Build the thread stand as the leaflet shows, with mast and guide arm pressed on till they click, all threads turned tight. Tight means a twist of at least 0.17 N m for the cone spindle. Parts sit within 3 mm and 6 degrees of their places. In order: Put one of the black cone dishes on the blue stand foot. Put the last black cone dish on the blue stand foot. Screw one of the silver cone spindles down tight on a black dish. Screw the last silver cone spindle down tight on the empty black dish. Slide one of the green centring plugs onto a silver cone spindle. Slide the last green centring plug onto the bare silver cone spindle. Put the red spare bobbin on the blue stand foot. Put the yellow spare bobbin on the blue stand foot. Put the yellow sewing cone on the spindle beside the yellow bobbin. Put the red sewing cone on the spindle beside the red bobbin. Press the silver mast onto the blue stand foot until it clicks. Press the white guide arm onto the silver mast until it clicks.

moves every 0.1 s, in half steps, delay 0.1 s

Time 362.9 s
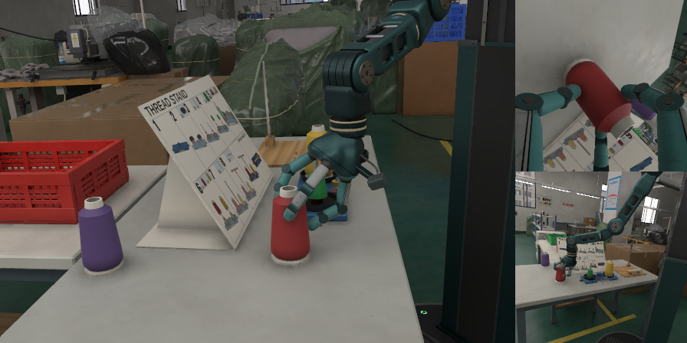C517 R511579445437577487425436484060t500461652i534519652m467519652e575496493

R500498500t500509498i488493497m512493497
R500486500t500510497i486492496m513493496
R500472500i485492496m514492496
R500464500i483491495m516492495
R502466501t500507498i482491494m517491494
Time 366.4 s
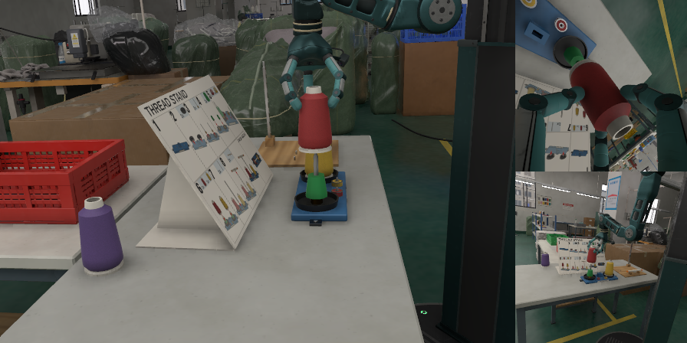C517 R524545497500584446502446416056t500466652i533519652m468518652e588503518

R500512496503500499500i487499497m513499497
R501516498503500499500i486498497m513499497
R500526500i486498497m513499497
R500538500i487498497m513499497
R502550501i487498497m513499497
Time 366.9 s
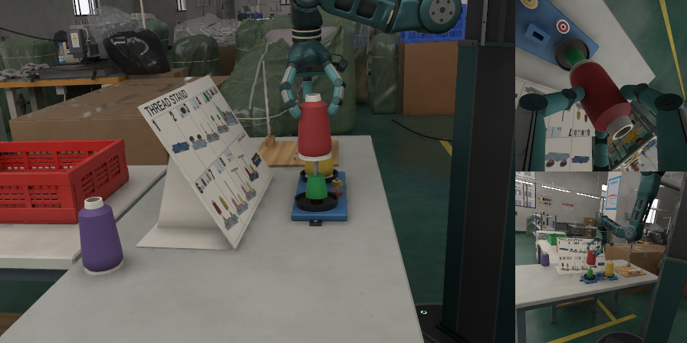C517 R524550496501586449502449414056t500466652i533519652m468518652e588503518

R502560501i486498497m513499497
R500564500i486498497m513499497
R500562500i486498497m513499497
R500554500i486498497m513499497
R499542502i486498497m513499497
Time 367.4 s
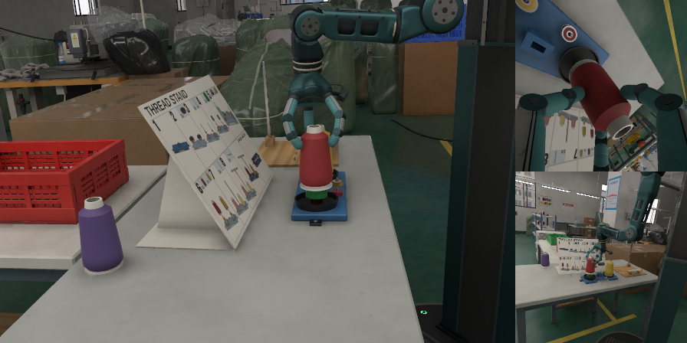C517 R524566496502586448502448414056t500466652i533519652m468518652e589503518

R499524502i486498497m513499497
Ri486498497m513499497
Ri486498497m513499497
Ri486498497m513499497
Ri486498497m513499497
R503502499i486498497m513499497
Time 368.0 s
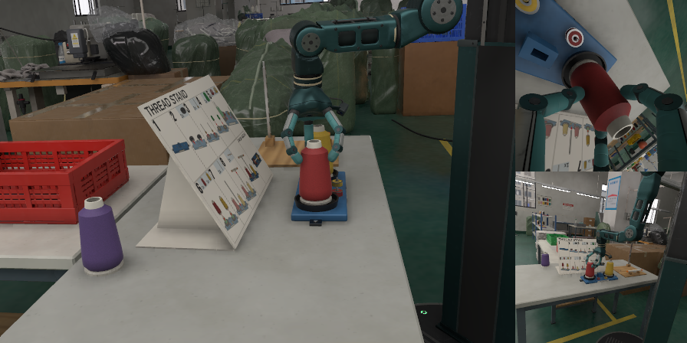C517 R524572497501586448502448414056t500466652i533519652m468518652e589503518

R504506502i486498497m513499497
R504508502i486498497m513499497
R502508501i486498497m513499497
Ri486498497m513499497
Ri487498497m513499497
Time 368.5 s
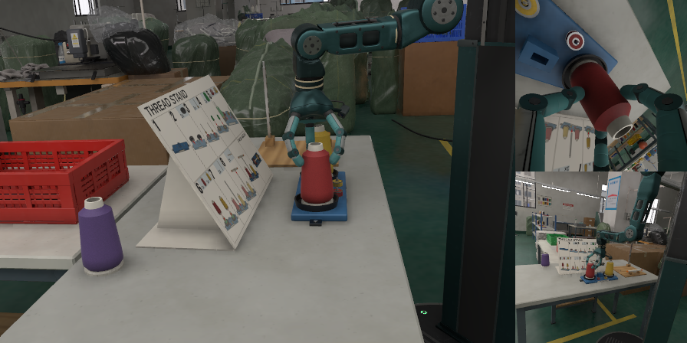C517 R525574497501586448502448414056t500466652i533519652m468518652e589503518

Ri487498497m513499497
Ri486498497m513498497
Rt500501500i490498498m510498498
Rt500501500i496500500m503500500
Rt500499500i501500500m499500500
Rt500498500m499501500
Rt500497500i501501500m499501500
Rt500497500i502501500m498501500
Rt500493500i505503500m495503500
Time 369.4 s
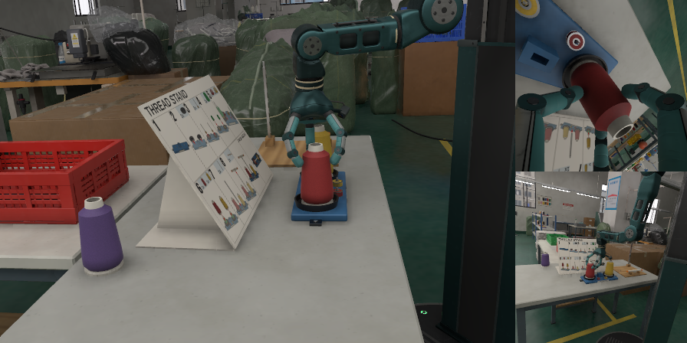C517 R525574497501586448502448414060t500464652i535520652m466520652e589503518

Rt500489500i509505500m492505500
Ri506503500m494504500
hold
R500496500
R500480500
